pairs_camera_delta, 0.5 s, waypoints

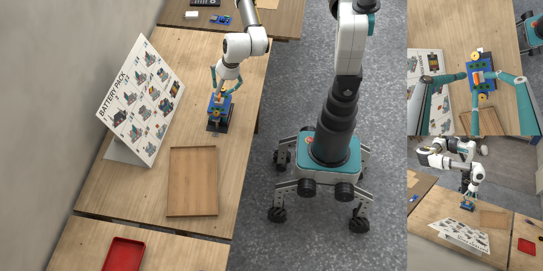R 60 -161 1677, -14 41 90, 57 78 -26, 45, tips 0 -29 199, 25 15 199, -25 14 200. Base. Camera 2176, -6 -61 -79

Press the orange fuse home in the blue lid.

position x=-4 y=-2 z=-2 rotation rx=+0.4 ry=+29.9 rz=+35.6 grip=-1 thumb thumb_x=+0 thumb_y=-1 thumb_z=+0 index index_x=+0 index_y=+0 index_z=+0 middle middle_x=-1 middle_y=+0 middle_z=+0 | base forward=+0 left=+0 turn_left=+0.0
